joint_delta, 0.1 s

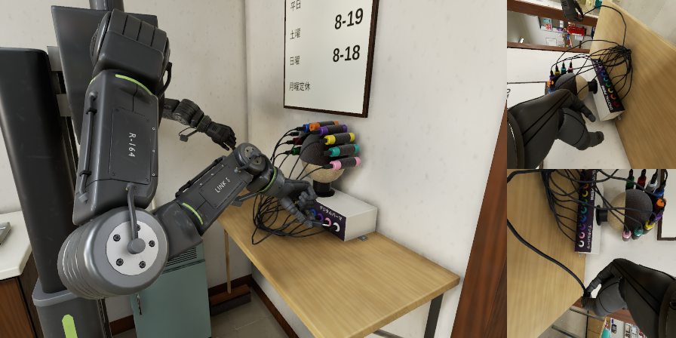R joints -21 38 -15 138 -13 -65 -4, 404 -256 151, 35 -58 -73, 85 53 -1, 2, tips 13 29 104, 14 50 105, 5 38 53, -8 35 48, -18 35 44. L joints 6 76 -38 145 11 -47 1, 418 234 215, 62 28 -73, -41 91 -1, 10, tips 13 -23 105, 13 -55 105, 5 -37 62, -8 -34 56, -18 -33 50. Torso joints 881. Base. Camera 43 -704 444, 43 86 -29, 89 -45 -2

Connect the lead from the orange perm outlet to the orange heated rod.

R549558489545615505436498t501511497i502488496m500500500r500500500l500500500 L374531524500324458674499t500500500i500500500m500501500r500500500l500500499 B500500500
